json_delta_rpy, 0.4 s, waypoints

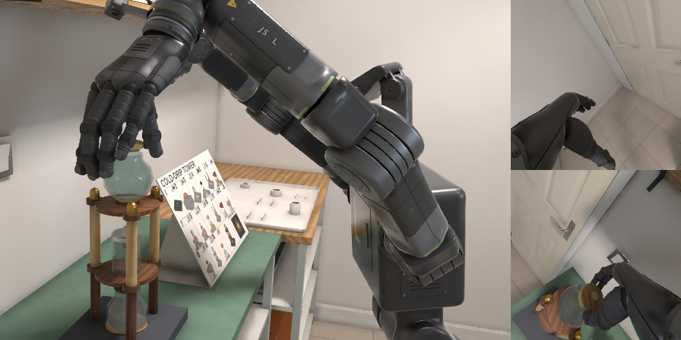R 594 87 408, 3 0 -100, 100 8 3, 49, tips 15 12 124, 25 77 126, 6 75 125, -10 42 56, -22 41 51. L 520 483 467, 0 0 -100, -47 -88 0, 96, tips 15 12 123, 21 -106 124, 4 -106 125, -13 -107 122, -28 -104 102. Base. Camera 401 1072 597, -5 -97 -23, -100 4 6

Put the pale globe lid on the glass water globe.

{"right": {"position": {"x": 0.5, "y": -1.6, "z": -8.7}, "grip": 0.35, "thumb": {"thumb_x": 0.7, "thumb_y": 15.5, "thumb_z": -1.7}, "index": {"index_x": -0.9, "index_y": -7.9, "index_z": -1.0}, "middle": {"middle_x": -0.1, "middle_y": -7.7, "middle_z": -1.9}, "ring": {"ring_x": -0.1, "ring_y": 0.2, "ring_z": -0.2}, "little": {"little_x": 0.4, "little_y": 0.0, "little_z": 0.0}}, "left": {"position": {"x": 0.1, "y": -0.1, "z": 0.0}, "rotation": {"roll": 0.1, "pitch": 0.0, "yaw": 0.0}}, "base": {"forward": 0.0, "left": -0.1, "turn_left": 0.0}}
